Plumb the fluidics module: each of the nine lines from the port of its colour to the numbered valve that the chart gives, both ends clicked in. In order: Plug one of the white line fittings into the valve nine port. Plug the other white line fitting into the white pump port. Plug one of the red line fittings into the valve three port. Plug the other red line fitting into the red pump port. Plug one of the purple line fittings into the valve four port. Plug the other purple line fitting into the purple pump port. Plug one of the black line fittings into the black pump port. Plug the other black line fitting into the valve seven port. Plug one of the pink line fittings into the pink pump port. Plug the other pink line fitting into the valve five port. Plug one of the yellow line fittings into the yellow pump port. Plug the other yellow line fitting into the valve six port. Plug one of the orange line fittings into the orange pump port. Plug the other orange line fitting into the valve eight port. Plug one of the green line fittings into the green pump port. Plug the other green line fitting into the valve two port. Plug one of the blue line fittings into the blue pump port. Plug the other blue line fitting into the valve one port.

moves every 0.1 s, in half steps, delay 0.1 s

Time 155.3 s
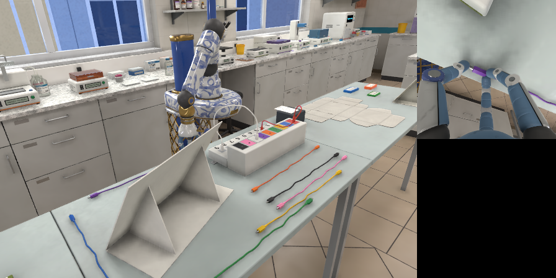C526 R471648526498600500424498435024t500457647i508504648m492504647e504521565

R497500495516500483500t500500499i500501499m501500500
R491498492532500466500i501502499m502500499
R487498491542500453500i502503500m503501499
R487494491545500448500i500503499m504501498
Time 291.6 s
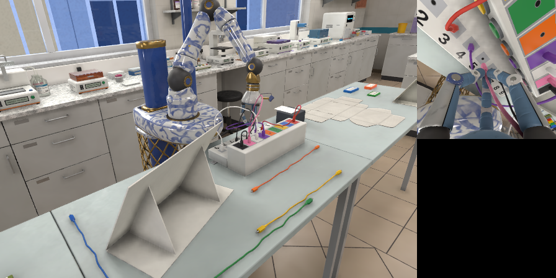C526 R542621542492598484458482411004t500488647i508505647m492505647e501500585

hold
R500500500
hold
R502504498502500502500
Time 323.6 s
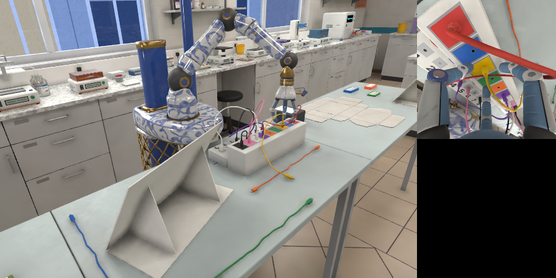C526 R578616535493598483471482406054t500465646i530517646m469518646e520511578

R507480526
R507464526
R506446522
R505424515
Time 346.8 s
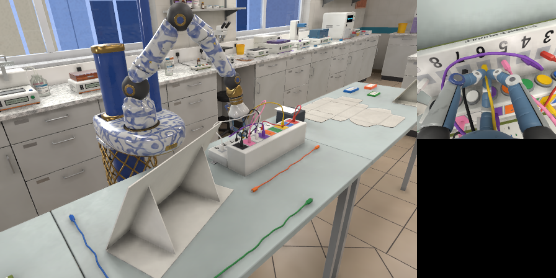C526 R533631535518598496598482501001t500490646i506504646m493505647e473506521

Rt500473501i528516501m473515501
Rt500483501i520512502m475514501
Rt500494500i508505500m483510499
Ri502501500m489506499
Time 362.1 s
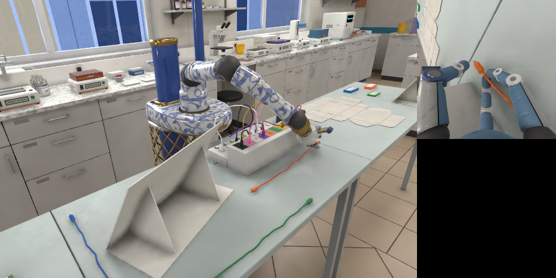C526 R612644524553569550450573454024t500457647i507504647m493504646e516551506

Rt500504503
Rt500505502
Rt500508501
Rt500509500
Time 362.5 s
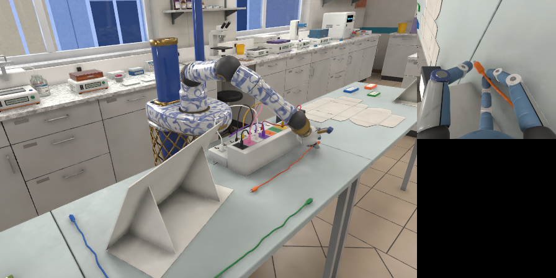C526 R612644524553568550450573454019t500464650i507504647m493504646e516551506

Rt500509500
Rt500510499
Rt500510499
Rt500511498
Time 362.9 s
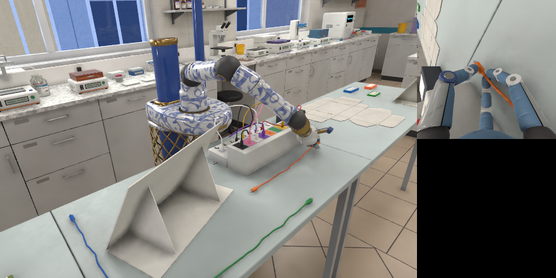C526 R612644524553568550450573454011t500476649i507504647m493504646e516551506

Rt500511498
Rt500508498
hold
Rt500505498
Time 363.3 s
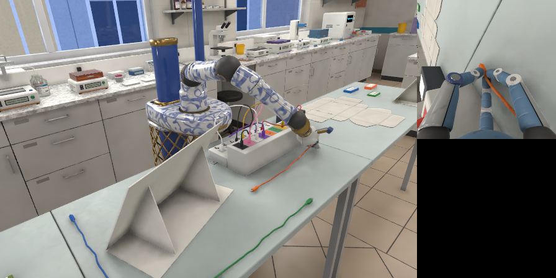C526 R612644524553568550450573454004t500486648i507505647m493504647e516551506

Rt500506497m501499500
R500496500t500507496i500498499
R500490500t500507496i499497499m501497500
R498482498498500502500i499496499
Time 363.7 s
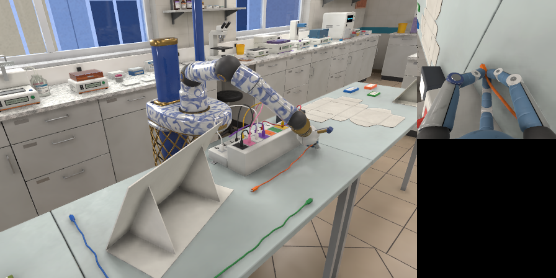C526 R612643524553568550450573454003t500489646i508505647m492505647e516551506

R495474493495500503500t500504498i498495498m502495498
R490462488490500508500
R484454480485500515500
R475448470479500522500
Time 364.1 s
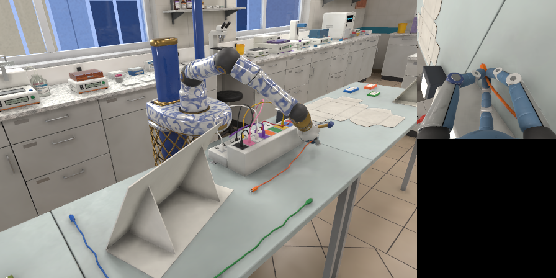C526 R611637522550573546446568450003t500489646i508503647m492504647e515545508

R471444461472500525500
R468440457468500528500
R468438457467502532500
R468436455467502532500
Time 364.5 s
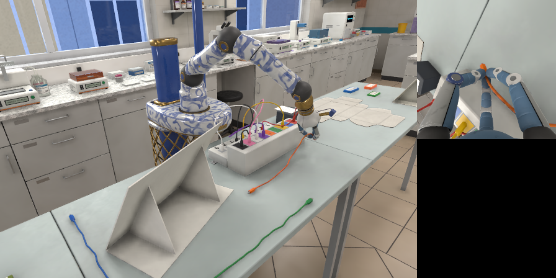C526 R604626513536589529436546439003t500489646i508503647m492504647e519527519

R470438455465500532500
R469438453465500532500
R471436453465500532500
R472432449467496532500
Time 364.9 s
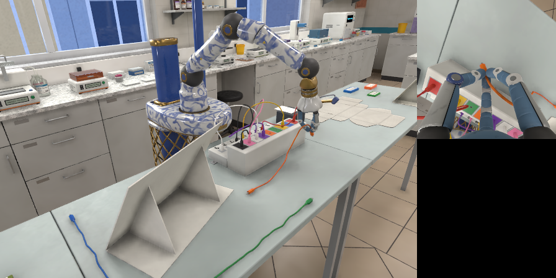C526 R597613503515599507428516432003t500489646i508503647m492504647e523517533

R470428445470492529500
R470422439475486523500
R467414432482482519500
R466406426489480514500
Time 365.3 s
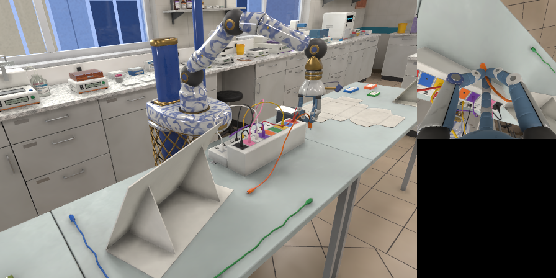C526 R590597490498599488433489427003t500489646i508503647m492504647e525513540

R467402422494480509500
R468396418495480503500
R470396418495478497500
R469396422486476491500
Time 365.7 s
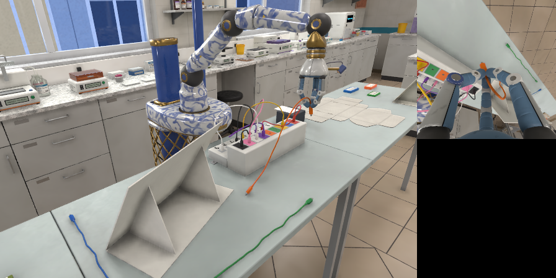C526 R583576474495598483445483418003t500490646i508503647m492504648e523514536

R469398430477476485500e450468494
R470412459480478488500e450460506
R469436492490482498500e462468515
R472468535506486511500e484480517
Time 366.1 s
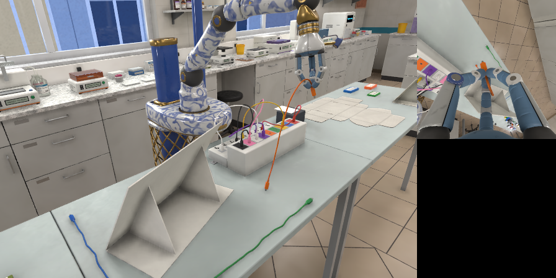C526 R577557462507596471457477412003t500490646i508503647m491504648e514509534

R473498574520490522500
R477524603522494523500
R478538618515498515500
R476544628508500510500
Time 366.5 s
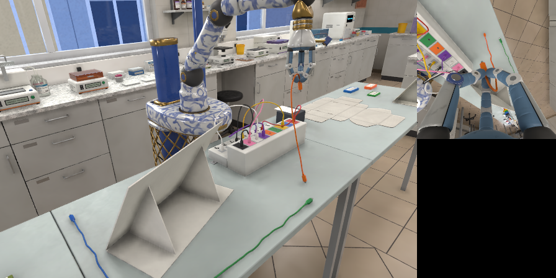C526 R572558479496598482466482408003t500490646i508503647m491504648e511504540

R478546628
R479552622
R478560618
R481562602
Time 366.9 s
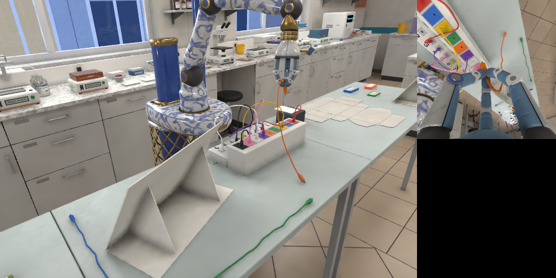C526 R567568505494598484467482407003t500490646i508503647m491504648e503494555

R486560581
R492552551
R494538529
R497522514
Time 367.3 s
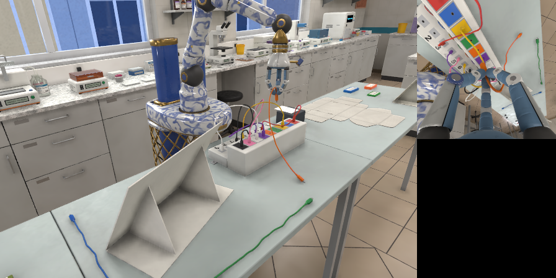C526 R564580520494598484467483407003t500490646i508503647m491504648e499491562

R499508504
hold
hold
hold
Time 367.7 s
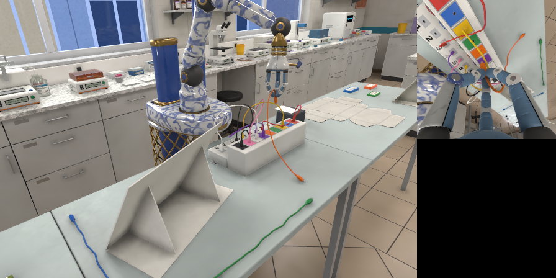C526 R564582521494599484466483407003t500490646i508503647m491504648e499491562

hold
R500498500
R503492495
R510488490
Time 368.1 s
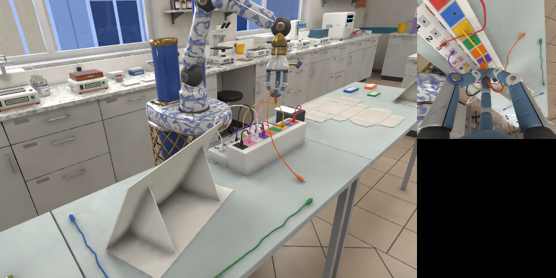C526 R564582521493599484467483407003t500490646i508503647m491504648e499491562

R520498482497500504500
R525518479493500507500
R520550484490502510500
R507574493487502514500
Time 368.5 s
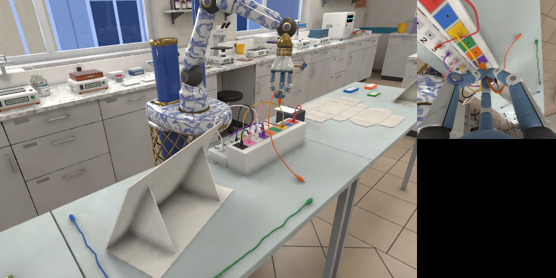C526 R568583517490598481467479408003t500490646i508503647m491504648e503493560

R493584503487502514500
R483584511490500510500
R476574518493500507500
R474564519
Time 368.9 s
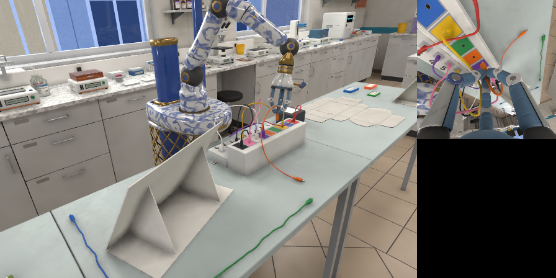C526 R566601518481595474468469410003t500490646i508503647m491504648e512497557

R478546516
R484528509e499502494
R493512505
hold
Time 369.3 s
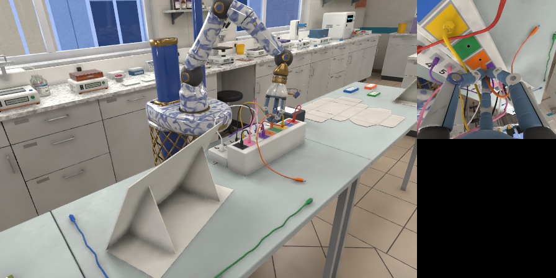C526 R562610521480594473469468411003t500490646i508503647m491504647e514498556

hold
R500502500502500498500
R500504500505500497500
R498510500
R498512500
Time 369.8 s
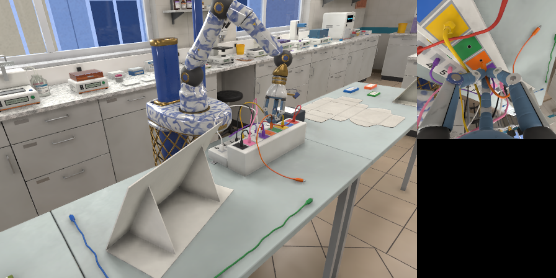C526 R562610521481595475468470410003t500490646i508503647m491504647e514498555

R494514499
R492514498
R492512498
R496508497502500498500
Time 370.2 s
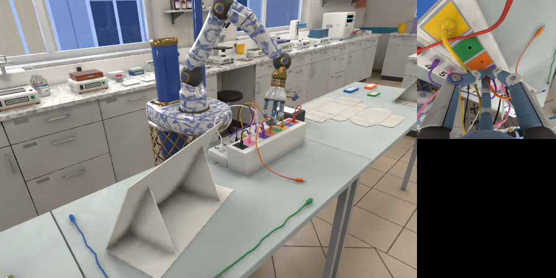C526 R561613521482595475468470410003t500490646i508503647m491504647e514499555

R496508497505500495500
R498508498508500491500
R498508498509498487500
R498508498509498487500
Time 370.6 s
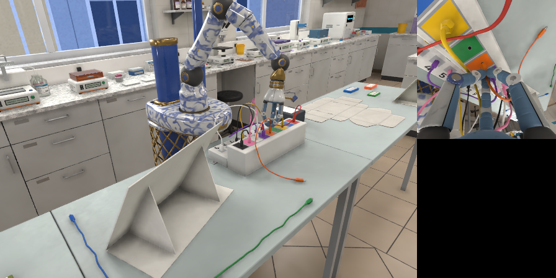C526 R560614520485596478467474409003t500490645i509503647m491504647e513499554

R498506498506500491500
R500504500
Rt500495504i497502500m504501499
Rt500492505i495503500m506501498
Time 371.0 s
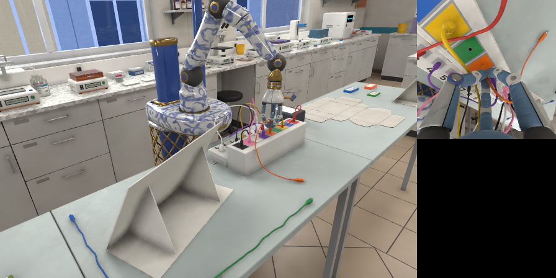C526 R560615520491598482466480408002t500492644i509503647m491503648e511498553

Rt500491505i493503499m507502497
Rt500493503i491502498m507501497
Rt500500499i490499495m507500496
Rt500504497i494496496m505498497
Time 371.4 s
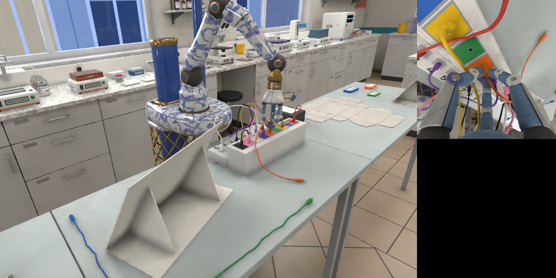C526 R560615520491598482466480408008t500483650i506507648m494506646e511498553

Rt500512497i500496499m498498500
R500498502t500512495i493492495m505495497
R499498504t500518491i484487488m514490490
R500498502t500525485i475482479m524484481
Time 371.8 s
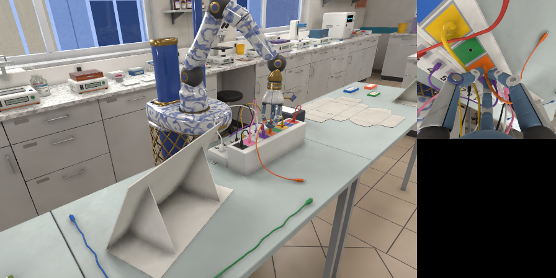C526 R560615520491598482466480408005t500486649i506507647m494506646e511498553

Ri475482479m524484481
hold
hold
R498502498
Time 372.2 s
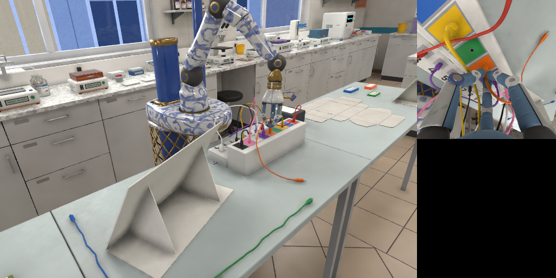C526 R561615521491598482466480408001t500489647i504506646m495505646e511498553

R498504498
R497510495
R497518495
R497524495
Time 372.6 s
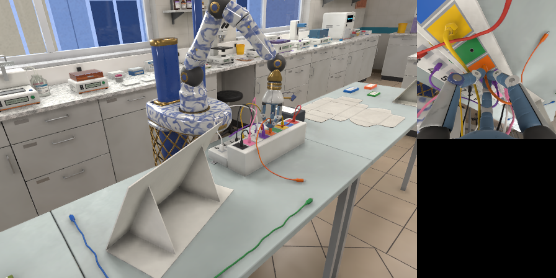C526 R560616521491598482466480408000t500489647i504506646m495505646e511498553

R499526496
R498520498t500520489i478483482m522485483
R496520497t500515492i483486486m517488487
Rt500511495i488488491m512490492
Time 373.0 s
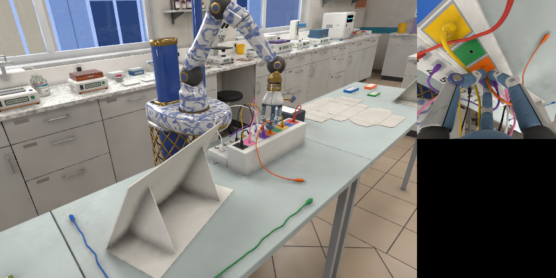C526 R560617521492598482466480408001t500491646i504507647m494506646e512498552

Rt500506498i493491495m507493496
R496518497i494492496m506493496
R496506497
R496494497
R498492498
Ri493492495
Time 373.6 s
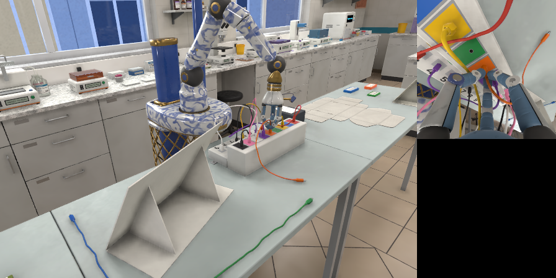C526 R560617521491598482466480408003t500489647i505507647m494506646e511498553

Rt500509496i492492494m508494495
Rt500510495i490492493m509493494
hold
Rt500501498i500497497m500498498
Rt500485500i517507500m484508501
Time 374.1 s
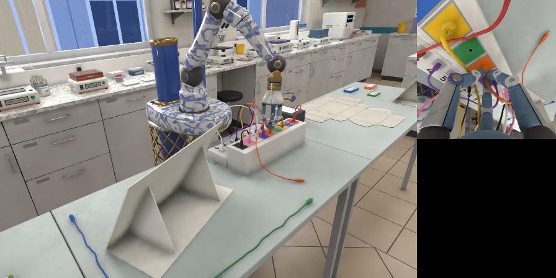C526 R560616520491598482466480408002t500488647i504505647m494505646e511498553

Rt500474500i528513500m474514501
Rt500474500i527514501m475514501
Rt500480498
Rt500488498
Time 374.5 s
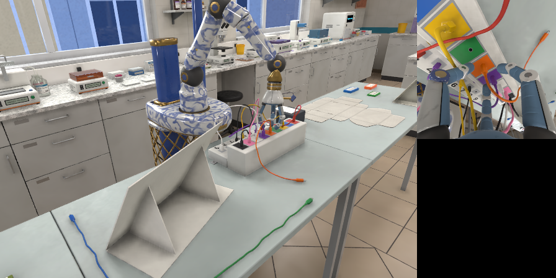C526 R560616520491598482466480408054t500463647i530517647m471517647e511498553

Rt500492499i502501500
Rt500497500i497498499m503498499
Rt500511499i486492496m514491496
Rt500523496i474485490m526485490
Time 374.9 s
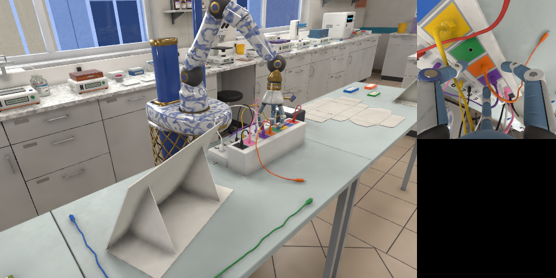C526 R560616520491598482466480408063t500455646i532518646m468518646e511498553

R501500504t500530491i468482483m531482483
R504498511t500495502i513507503m487508503
R507490518t500482506
R507478524t500476507i528516509m473516509
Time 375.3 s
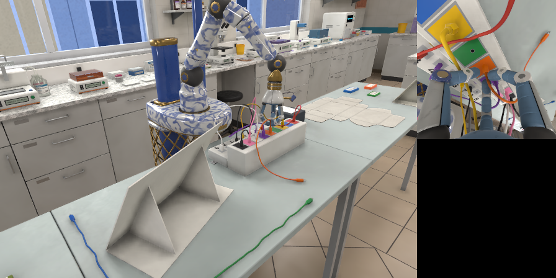C526 R561616522491598482466480408028t500472643i517509642m483510642e511498553

R509458526t500486503i512507503m488507503
R510436522502498500500t500492501i503502501m496502501
R508412512504498501500t500497500i499500500
R505396497504496501500t500500499m501499500
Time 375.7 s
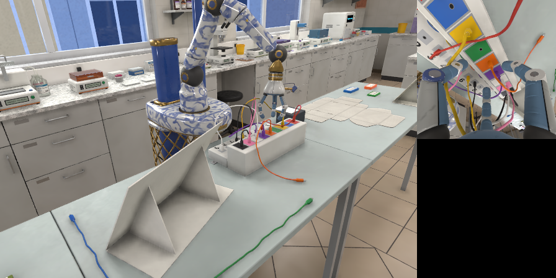C526 R563605527491598483467481408069t500453648i535520647m465520647e508495558

R507388477506496501500t500505499
R510392459508494502500t500507499
R516420432508494500500t500506499
R520456410508494500500
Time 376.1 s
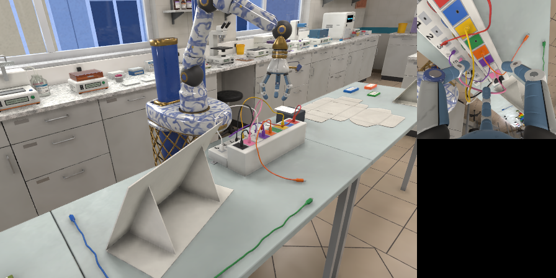C526 R565583521492599486470485406064t500458647i534520647m466520647e500491561

R524502395508494500500t500502500
R525540387506492499500t500501500e542546415
R523570388506492499500
R522586392506494499500
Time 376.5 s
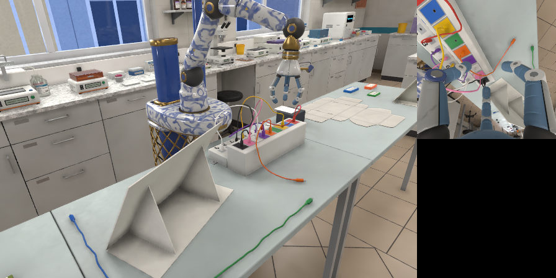C526 R570585499493599492475491404063t500461647i534520647m466519647e507498548

R522596400504494499500
R520602402504494499500
R519608408505492497500
R518610414505492497500
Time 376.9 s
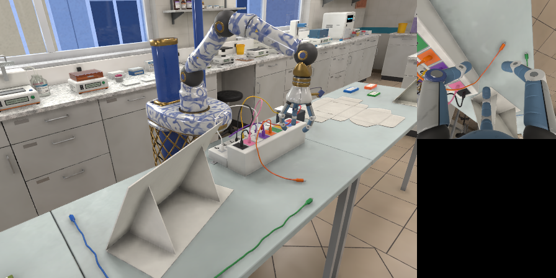C526 R574604479493600497479496402063t500461647i534520647m466519647e516514530

R516616424505494497500
R512618433502496498500
R508610451500498498500
R506592469
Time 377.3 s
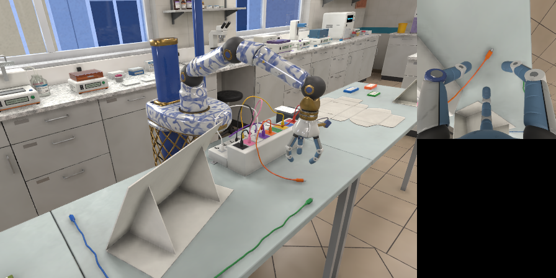C526 R577628464494600501483500401063t500461647i534520647m466519647e523536517

R504568482
R502546492498498500500
R500522498
R500506500500500500500
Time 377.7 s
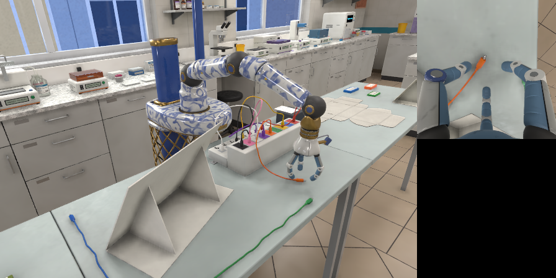C526 R577640461494600501484500401063t500461647i534520647m466519647e526549514

hold
hold
Rt500505500i492495500m509495500
Ri493496502m507496502
Ri493496502m507496502
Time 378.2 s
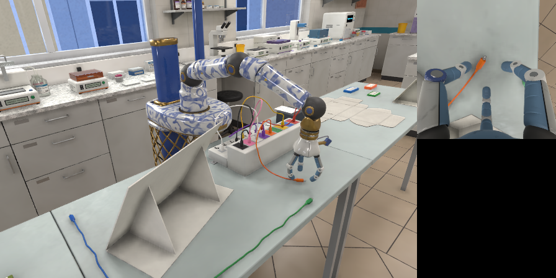C526 R577641461494600501484500401060t500462647i533519647m468519647e526550514

Ri493496502m507496502
Ri493496502m507496502
Ri492496501m508495501
Ri491495499m510494499
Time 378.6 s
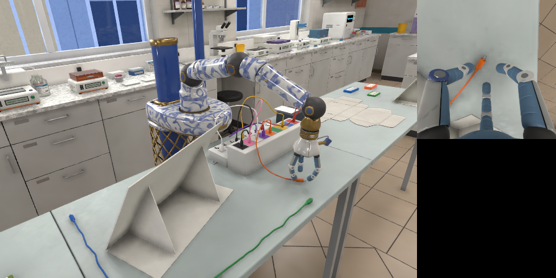C526 R577641461494600501484500401044t500466647i524514650m476514650e526550514

Ri489494498m511493497
Ri489493497m512493497
Ri491494498
hold
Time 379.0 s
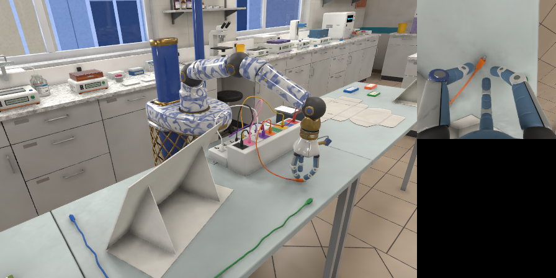C526 R577641461494600501484500401026t500466647i513507648m488506648e526550514

Rm502499499
hold
R500508500500500498500i499500499
R498516500499502496500
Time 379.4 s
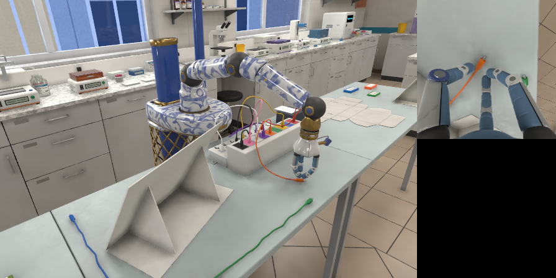C526 R577641461494600501484500401018t500466647i508504647m493504647e526550514

R498526502499504496500
R498530502499504496500
R500528500499502494500
R500522500499502496500
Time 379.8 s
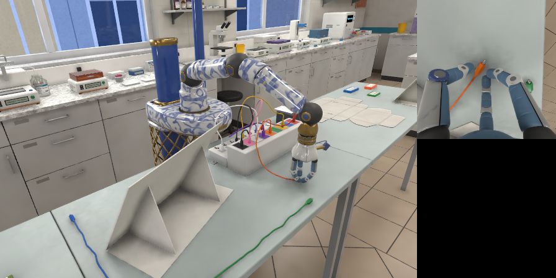C526 R577647461498600501482500402018t500466647i508504647m493504647e526550513

R500510500498502498500
hold
hold
R498500500t500510500
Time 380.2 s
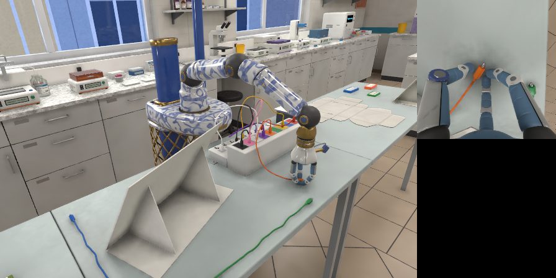C526 R577649461499600500481500402018t500466647i507504647m493504647e525551512

Rt500508503
Rt500508503
Rt500508503
Rt500509502
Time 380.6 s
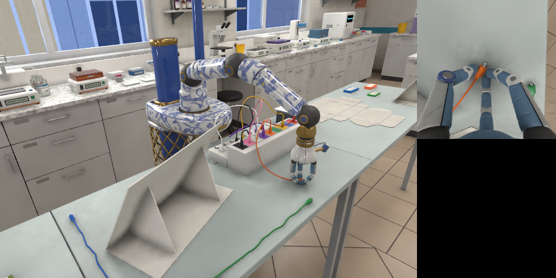C526 R577648461499600500481500402013t500473650i507504647m493504647e525550512

Rt500510501
Rt500515498
Rt500521493
Rt500527487
